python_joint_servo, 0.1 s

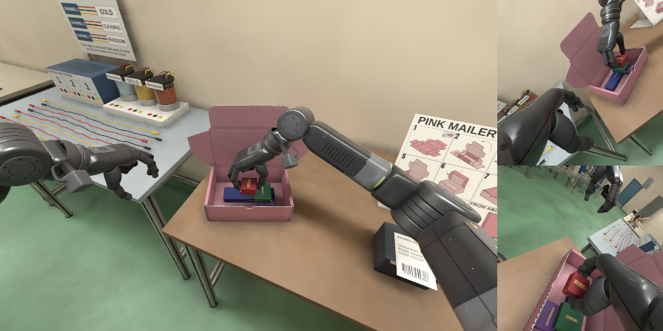R joints 68 22 -62 85 87 -74 -32, 484 0 127, -1 0 -100, 7 100 0, 39, tips 15 19 124, 24 74 126, 7 74 125, -10 42 56, -22 41 51. L joints 38 68 -23 126 72 -70 16, 421 257 202, 12 -7 -99, -86 50 -14, 59, tips 15 -10 125, 24 -84 126, 6 -83 125, -10 -40 66, -21 -39 60. Torso joints 337. Base. Head 0 42. Camera 83 2 574, 73 0 -68, 0 -100 0
right.servo_j([1.191, 0.393, -1.078, 1.478, 1.511, -1.297, -0.565])
right.gripper.move(0.039)
right.move_thumb(0.015, 0.019, 0.124)
right.move_index(0.024, 0.074, 0.126)
right.move_middle(0.007, 0.074, 0.125)
right.move_ring(-0.010, 0.042, 0.056)
right.move_little(-0.022, 0.041, 0.051)
left.servo_j([0.659, 1.182, -0.399, 2.206, 1.260, -1.216, 0.278])
left.gripper.move(0.059)
left.move_thumb(0.015, -0.010, 0.125)
left.move_index(0.024, -0.084, 0.126)
left.move_middle(0.006, -0.083, 0.125)
left.move_ring(-0.010, -0.040, 0.066)
left.move_little(-0.021, -0.039, 0.060)
torso.move(0.337)
base.move(0.000, 0.000, 0.000)
head.move(-0.001, 0.734)

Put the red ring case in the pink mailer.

right.servo_j([1.214, 0.274, -1.099, 1.385, 1.493, -1.295, -0.593])
right.gripper.move(0.024)
right.move_thumb(0.017, 0.040, 0.119)
right.move_index(0.023, 0.062, 0.124)
right.move_middle(0.006, 0.063, 0.122)
right.move_ring(-0.011, 0.042, 0.056)
left.servo_j([0.659, 1.182, -0.399, 2.208, 1.260, -1.217, 0.280])
left.move_thumb(0.015, -0.009, 0.125)
left.move_index(0.024, -0.083, 0.125)
left.move_ring(-0.010, -0.041, 0.066)
left.move_little(-0.021, -0.039, 0.059)
